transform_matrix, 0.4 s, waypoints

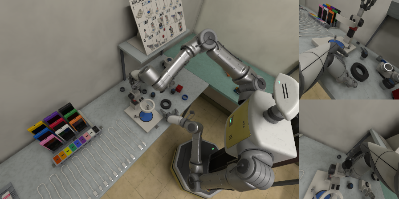R 736 -39 267, 3 -3 -100, 79 -61 4, 27, tips 15 30 134, 26 74 136, 6 72 135, -11 45 63. L 495 -88 49, 40 -77 -50, -89 -46 -1, 64, tips 10 4 134, 16 -106 135, 7 -47 80, -11 -44 71. Base. Camera 501 492 995, 13 -54 -83, -94 -34 7
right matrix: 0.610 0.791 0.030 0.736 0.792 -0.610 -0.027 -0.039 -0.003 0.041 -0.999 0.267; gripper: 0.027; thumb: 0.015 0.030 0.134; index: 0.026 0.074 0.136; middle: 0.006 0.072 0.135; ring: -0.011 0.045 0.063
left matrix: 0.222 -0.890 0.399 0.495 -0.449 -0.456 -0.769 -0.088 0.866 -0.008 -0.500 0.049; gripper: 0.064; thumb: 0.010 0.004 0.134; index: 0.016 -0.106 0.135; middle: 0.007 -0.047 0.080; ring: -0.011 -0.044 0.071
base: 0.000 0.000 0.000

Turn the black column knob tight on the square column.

right matrix: 0.756 0.654 0.022 0.737 0.655 -0.755 -0.031 -0.038 -0.004 0.038 -0.999 0.267; gripper: 0.011; thumb: 0.018 0.064 0.121; index: 0.023 0.054 0.130; middle: 0.006 0.056 0.129; ring: -0.011 0.046 0.061
left matrix: 0.222 -0.890 0.399 0.495 -0.449 -0.456 -0.768 -0.087 0.865 -0.009 -0.501 0.049; index: 0.016 -0.106 0.136; ring: -0.011 -0.043 0.071
